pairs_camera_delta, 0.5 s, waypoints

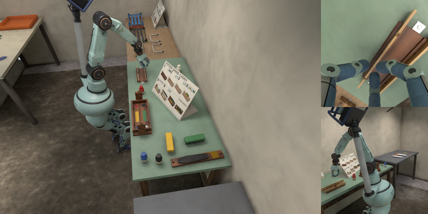R -146 -384 1756, 22 55 81, -96 27 8, 12, tips 0 -18 144, 10 6 143, -10 6 143. Base. Camera 1139, -1 -69 -73

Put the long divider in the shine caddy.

position x=-9 y=+26 z=+71 rotation rx=-8.6 ry=-7.9 rz=+8.7 grip=+18 thumb thumb_x=+0 thumb_y=-5 thumb_z=+3 index index_x=+10 index_y=+6 index_z=+5 middle middle_x=-9 middle_y=+6 middle_z=+5 | base forward=+0 left=+0 turn_left=+0.0
